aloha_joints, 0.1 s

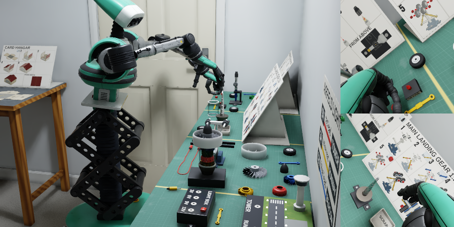R joints -47 107 68 124 83 -65 38, 479 -224 214, -1 0 -100, 97 26 -1, 96, tips 15 -12 123, 21 106 124, 4 106 125, -13 107 122, -28 104 102. L joints 97 55 -100 113 51 -61 61, 541 159 63, 2 4 -100, -99 15 -1, 0, tips 17 -40 106, 20 -51 108, 6 -44 69, -10 -41 62, -21 -40 56. Torso joints 228. Base. Camera 381 -1990 617, -4 96 -29, 100 3 -2
[1.693, 0.956, -1.741, 1.974, 0.886, -1.058, 1.070, 0.00, 0.017, -0.040, 0.106, 0.020, -0.051, 0.108, 0.006, -0.044, 0.069, -0.010, -0.041, 0.062, -0.021, -0.040, 0.056, -0.817, 1.861, 1.186, 2.162, 1.441, -1.126, 0.672, 1.00, 0.015, -0.012, 0.123, 0.021, 0.106, 0.124, 0.004, 0.106, 0.125, -0.013, 0.107, 0.122, -0.028, 0.104, 0.102, 0.228, 0.000, 0.000, 0.000]

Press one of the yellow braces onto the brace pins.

[1.664, 0.884, -1.746, 1.959, 0.865, -1.033, 0.999, 0.00, 0.017, -0.042, 0.105, 0.020, -0.048, 0.106, 0.006, -0.043, 0.069, -0.010, -0.041, 0.060, -0.020, -0.040, 0.056, -0.821, 1.862, 1.183, 2.160, 1.438, -1.122, 0.672, 1.00, 0.015, -0.012, 0.123, 0.021, 0.106, 0.124, 0.004, 0.106, 0.125, -0.013, 0.107, 0.122, -0.028, 0.104, 0.102, 0.229, 0.000, 0.000, 0.000]
